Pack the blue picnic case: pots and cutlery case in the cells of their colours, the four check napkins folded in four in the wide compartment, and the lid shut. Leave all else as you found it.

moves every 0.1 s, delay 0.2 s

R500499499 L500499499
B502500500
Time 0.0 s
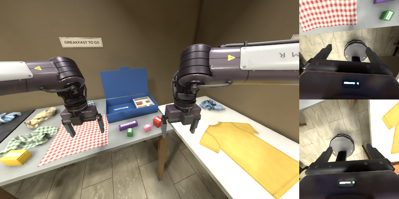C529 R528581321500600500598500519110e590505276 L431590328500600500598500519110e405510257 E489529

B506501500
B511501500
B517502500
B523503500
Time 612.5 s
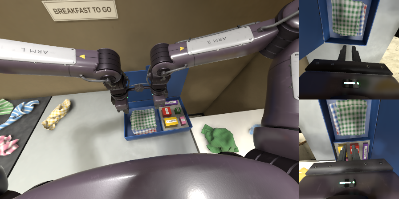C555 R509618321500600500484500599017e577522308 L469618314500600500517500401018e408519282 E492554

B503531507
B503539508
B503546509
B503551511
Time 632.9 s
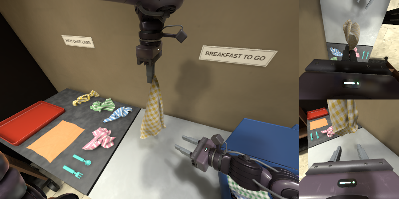C540 R534612306436544563570500571050e608607198 L500551334500600500466500406002e449488273 E512540

hold
hold
hold
hold
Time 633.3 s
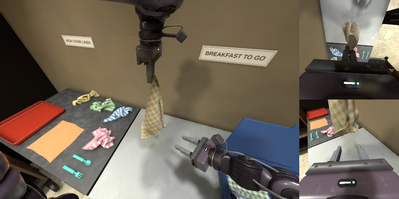C540 R534612306436544563570500571050e608607198 L500551334500600500466500406002e449488273 E512540

hold
hold
hold
hold
hold
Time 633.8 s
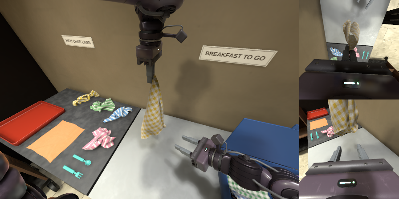C540 R534612306436544563570500571050e608607198 L500551334500600500466500406002e449488273 E512540

hold
R498499501501501501510 L498499499500505500500
R497500503 L498499500500511500500
R497500504501501501500 L498500501500513500500
R497500505502501502500 L498500501500513500500
R497500505 L498499500500513500500
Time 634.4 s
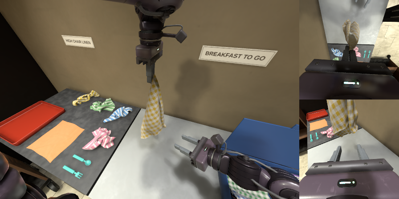C540 R533612307436543564571500571050e607608198 L500551334500600500458500409002e450488272 E512540

R498499504501501501500 L498499500500513500500
R498499503501501501500 L498499501500513500500
R497500504502501501500 L498500501500513500500e502502503
R497500505502501501500 L498500501500512499500
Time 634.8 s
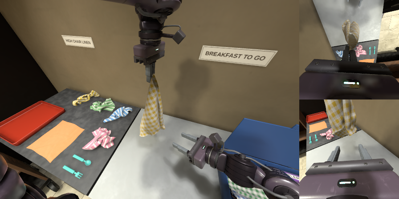C540 R532612309436540566572500570060e605610199 L500551335500600500441500419002e450487271 E512540

R497500504501501502500 L498499501500512499500
R497499504501501502500 L498499501500513500500e504502503
R498499504502501501500 L498499500500513500500
R498499504502501501500 L498499500500512500500
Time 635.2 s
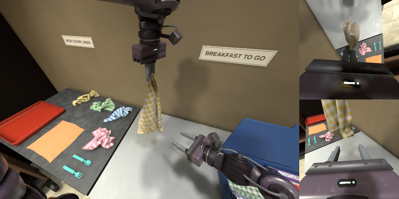C540 R532613311436537567573500569060e603611199 L500551336500600500426500432002e450487271 E512540

R498500503501501501500 L498499500500512500500
R498500502 L498500500500507500500
L499500500500502500500
hold
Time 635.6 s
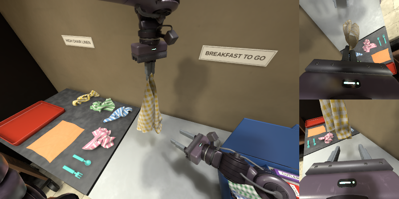C540 R531612313437534569574500568060e601613199 L499551337500600500415500448002e451487271 E512540

hold
L498499498
hold
hold
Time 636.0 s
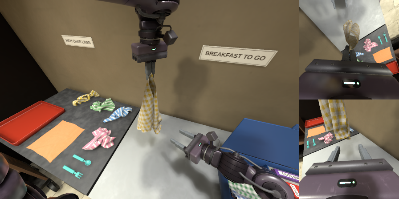C540 R531612314437534569574500567060e601613200 L500551337500600500414500449002e452487271 E512540

hold
hold
hold
hold
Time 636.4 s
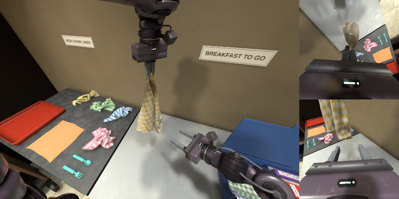C540 R531612314437534569574500567060e601613200 L500551337500600500414500449002e452487271 E512540

hold
hold
hold
R498500499501499501480 L499500500500506500500
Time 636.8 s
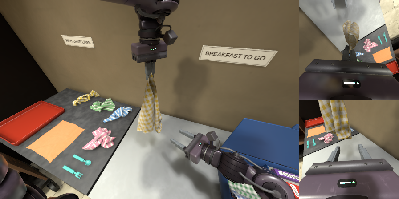C540 R531612314437534569574500567060e601613200 L500551337500600500414500449002e452487271 E512540

R496500499501498501500 L499500501500511500500e502503505
R496500500500497500500 L499500502500513500500
R496501501500497500500 L499501502500513500500
R496501500501497500500 L499501502500513500500e501503504
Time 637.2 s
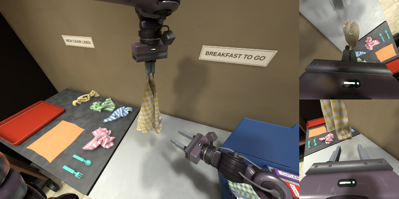C540 R530613314435533568572500569046e601613200 L500551338500600500409500459002e452488272 E512540

R495500499501497500500 L499500501501513499500
R495500499501497500500 L499500501500513500500
R496501499501497501500 L499500501500513500500e505502503
R497501500500498501500 L500500501500513500500
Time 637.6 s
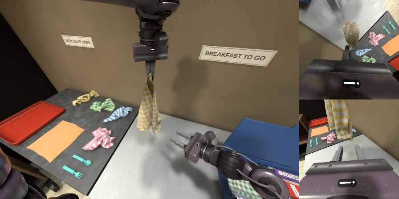C540 R529613314432533565569500572040e602614202 L500551339500600500402500478002e452488272 E512540

R496500501500498500500 L499500501500513500500e502503505
R496500500501497500500 L499500501501512500500
R496501499501497500500 L499501502500512500500
R495501500500497500500 L498500501500513500500
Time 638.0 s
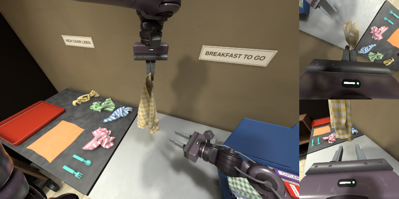C540 R527614315429531563566500575040e602614204 L500552340500600500400500498002e453488273 E512540

R495500500500497501500 L499500501500513499500e501503505
R493500500501497501500 L499500501500513499500
R491500502501497500500 L499501501500513500500
R491500502500497500500 L499500501500513500500e504502504
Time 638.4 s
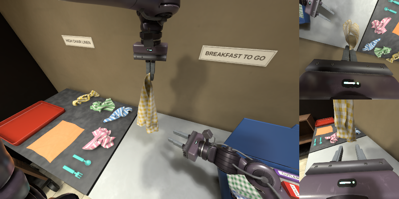C540 R526614315426530560563500578040e602614206 L500552341500600500402500518002e454489274 E512540

R491501502500497500500 L499500500500513500500
R490501502501496501500 L499501500500513500500
R490500501501496501500 L499501500500513500500
R491500501500497500500 L499500501500513500500e503503505
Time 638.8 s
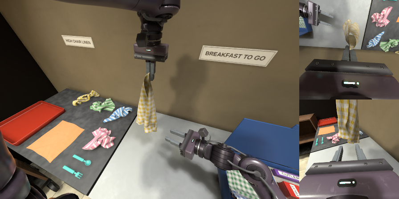C540 R522615316423530556559500581040e601616210 L501553341500600500407500538002e454489274 E512540

R491501502500497500500 L499500501500513500500
R491501502501497501500 L499501501500513500500
R490500502501497501500 L499500501501513500500e502503504
R490500502500496500500 L499500500501513500500
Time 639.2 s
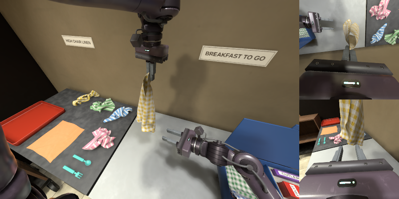C540 R518615317419528552554500584040e600617214 L501553342500600500417500556002e455489275 E512540

R491500501500496500500 L499500500500512500500
R495500500 L499500500500507500500
hold
R499499499
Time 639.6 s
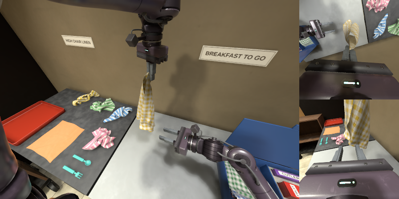C540 R515616318417527548550500587040e599618219 L501553343500600500429499570002e455490275 E512540

hold
hold
hold
hold
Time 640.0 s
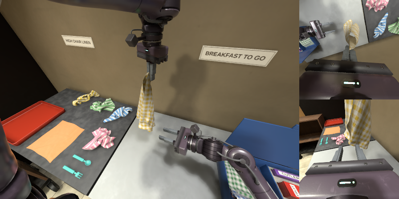C540 R515616318417527548550500587040e599618219 L501553343500600501429499570002e455490275 E512540

hold
hold
hold
hold
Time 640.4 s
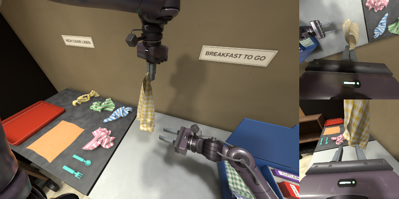C540 R515616318417527548550500587040e599618219 L501553343500600501429499570002e455490275 E512540

hold
hold
hold
hold
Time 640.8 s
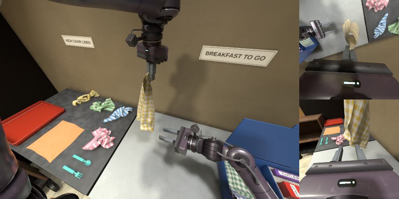C540 R515616318417527548550500587040e599618219 L501553343500600501429499570002e455490275 E512540

hold
hold
hold
hold
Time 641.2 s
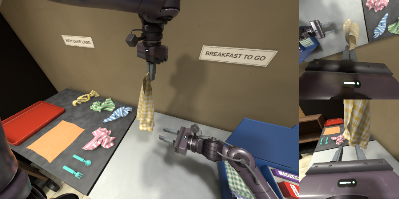C540 R515616318417527548550500587040e599618219 L501553343500600501429499570002e455490275 E512540

hold
hold
hold
hold
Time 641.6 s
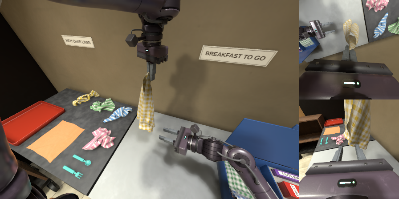C540 R515616318417527548550500587040e599618219 L501553343500600501429499570002e455490275 E512540

hold
hold
hold
hold
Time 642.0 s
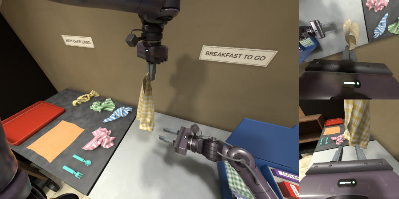C540 R515616318417527548550500587040e599618219 L501553343500600501429499570002e455490275 E512540

hold
hold
hold
hold
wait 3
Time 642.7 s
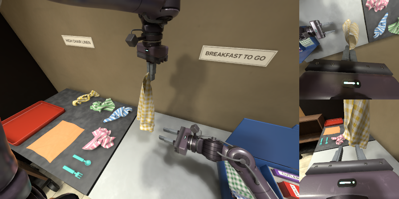C540 R515616318417527548550500587040e599618219 L501553343500600501429499570002e455490275 E512540

hold
hold
hold
hold
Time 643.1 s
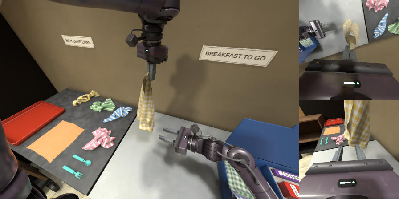C540 R515616318417527548550500587040e599618219 L501553343500600501429499570002e455490275 E512540

hold
R493494499501500501494
R488488499502500502500
R486485499502500502500
R487486499502500502500
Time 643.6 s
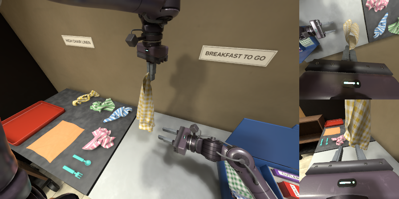C540 R513614318416526548550500587040e599619219 L501553343500600501429499570002e455490275 E512540

R487487499501500503500
R486488500501500503500
R486491502
R487494504
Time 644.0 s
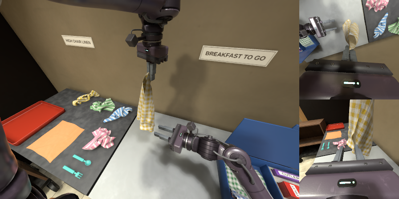C540 R507608318415522549550500587034e596620221 L501553343500600501429499570002e455490275 E512540

R487496506
R487497506
R492498503
hold
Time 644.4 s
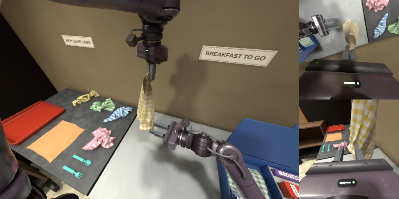C540 R502606321415521549550500587034e593622226 L501553343500600501429499570002e455490275 E512540

R499499499
L499499498
hold
hold
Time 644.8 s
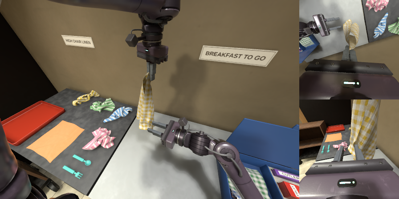C540 R500605321415521549550500587034e591623228 L501553343500600501429499570002e455490275 E512540

R499501500
R498502501
R497502502500499500500
R497502502
R496501502
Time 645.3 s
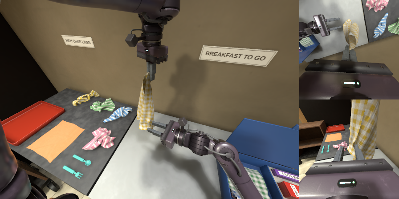C540 R500606322415521549550500587034e591623228 L501553343500600501429499570002e455490275 E512540

R495500502
R494500502
R494499502
R494499501
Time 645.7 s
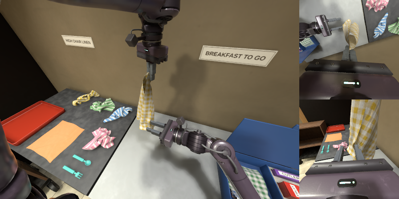C540 R499607323415521548549500587034e590623230 L501553343500600501429499570002e455490275 E512540

R493500500
R493500500
R494500499
R495500498
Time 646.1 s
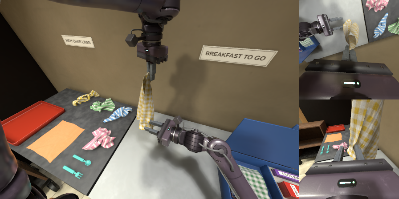C540 R496607324415521548549500587034e588624231 L501553343500600501429499570002e455490275 E512540

R495500497
R496500496
R496501496
hold
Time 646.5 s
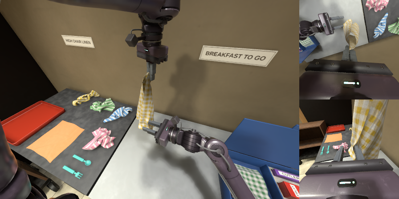C540 R494607324415521548549500587034e587624232 L501553343500600501429499570002e455490275 E512540

hold
hold
hold
hold
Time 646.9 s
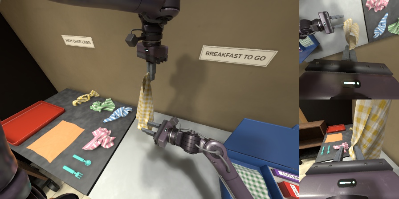C540 R493607323415521548549500587034e587624231 L501553343500600501429499570002e455490275 E512540

R500499498
hold
hold
R500500499
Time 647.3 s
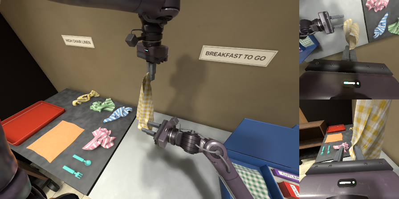C540 R493607323415521548549500587034e587624231 L501553343500600501429499570002e455490275 E512540

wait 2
R499503499
R499507499
R500509499
R500509499
